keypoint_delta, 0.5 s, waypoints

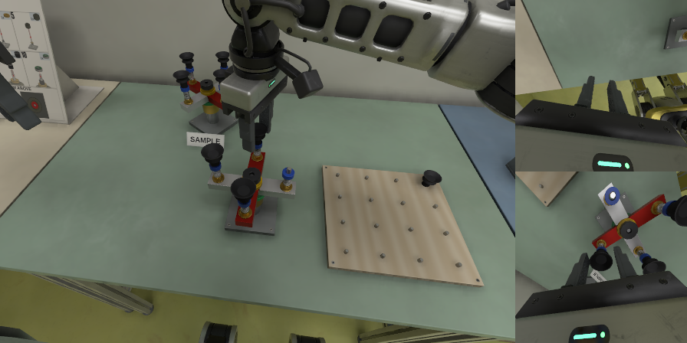R -1 283 311, 0 100 1, -51 1 -86, 45. L -313 195 253, 0 100 0, 87 0 -48, 25. Base. Camera 1246, 0 78 63, 100 0 0

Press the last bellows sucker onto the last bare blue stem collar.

R528466499 B500500500
